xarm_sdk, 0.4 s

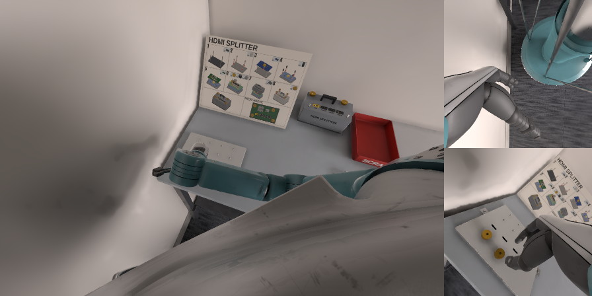R 382 -85 928, 0 0 -100, 82 -58 0, 21, tips 15 22 124, 15 73 126, 6 44 75. L -22 256 644, -71 0 -70, -70 3 71, 96, tips 15 12 123, 21 -106 124, 4 -106 125. Base. Head -26 57. Camera 94 -30 1480, 49 -23 -84, -43 -90 0
right.set_servo_cartesian([381.8, -84.6, 928.4, 179.8, -0.1, 54.9])
right.set_gripper_position(190)
right.move_thumb(15.1, 21.6, 124.1)
right.move_index(15.1, 72.5, 126.1)
right.move_middle(6.2, 43.6, 74.6)
left.set_servo_cartesian([-22.4, 256.4, 644.1, 134.7, -1.3, -91.0])
left.set_gripper_position(850)
left.move_thumb(15.1, 12.0, 123.1)
left.move_index(21.2, -105.7, 124.2)
left.move_middle(4.1, -106.2, 125.3)
base.move(0.0, 0.0, 0.0)
head.move(-25.5, 57.4)

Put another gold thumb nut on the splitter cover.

right.set_servo_cartesian([382.9, -79.3, 899.0, 179.8, -0.1, 54.9])
right.set_gripper_position(194)
right.move_thumb(14.8, 21.7, 124.0)
right.move_index(15.0, 72.6, 126.1)
right.move_middle(6.1, 43.5, 74.6)
left.set_servo_cartesian([-22.4, 256.5, 644.1, 134.7, -1.3, -91.0])
base.move(0.1, -0.1, 0.0)
head.move(-25.4, 57.4)
